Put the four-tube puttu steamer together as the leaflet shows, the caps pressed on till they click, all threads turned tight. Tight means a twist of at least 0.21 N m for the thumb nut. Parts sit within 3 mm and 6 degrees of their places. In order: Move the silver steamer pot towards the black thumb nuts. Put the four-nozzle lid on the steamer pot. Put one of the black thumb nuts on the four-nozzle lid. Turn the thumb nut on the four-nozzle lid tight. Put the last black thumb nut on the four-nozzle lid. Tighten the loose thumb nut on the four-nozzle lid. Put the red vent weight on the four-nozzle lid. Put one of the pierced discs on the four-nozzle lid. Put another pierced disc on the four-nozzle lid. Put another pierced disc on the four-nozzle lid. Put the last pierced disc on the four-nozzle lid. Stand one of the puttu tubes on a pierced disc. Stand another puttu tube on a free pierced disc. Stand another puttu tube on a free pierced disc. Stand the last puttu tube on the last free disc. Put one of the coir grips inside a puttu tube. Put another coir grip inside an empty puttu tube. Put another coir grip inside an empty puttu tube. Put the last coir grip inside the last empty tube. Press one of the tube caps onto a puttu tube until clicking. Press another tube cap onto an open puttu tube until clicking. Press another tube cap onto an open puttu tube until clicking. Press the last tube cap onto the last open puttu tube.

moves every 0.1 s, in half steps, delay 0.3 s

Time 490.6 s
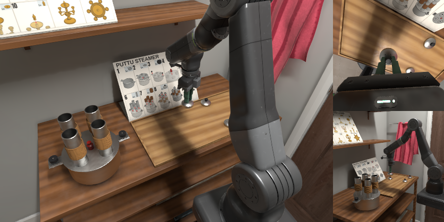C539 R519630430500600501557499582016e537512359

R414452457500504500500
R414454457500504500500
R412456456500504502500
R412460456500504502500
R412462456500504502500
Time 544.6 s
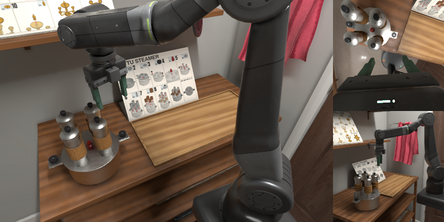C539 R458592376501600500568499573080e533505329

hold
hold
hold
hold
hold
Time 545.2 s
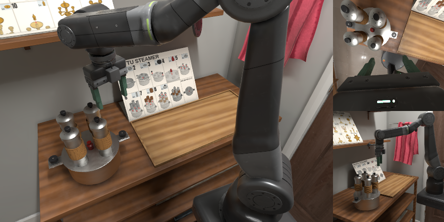C539 R458592376501600500568499573080e533505329

done
